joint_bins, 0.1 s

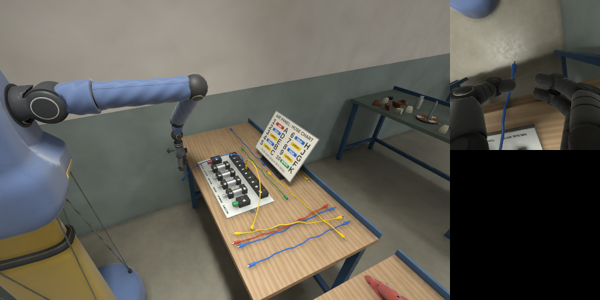R joints -1 91 -44 106 -46 -11 117, 386 -707 849, -1 0 -100, 96 -26 -1, 30, tips 0 -27 158, 15 26 160, -15 26 160. Torso joints 924. Base. Camera -902 -632 1847, 79 -24 -57, -31 -95 -2

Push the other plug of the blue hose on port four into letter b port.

128 130 128 129 128 129 129 51 128 128 128 128 128 128 128 128 128 128 128 128 128
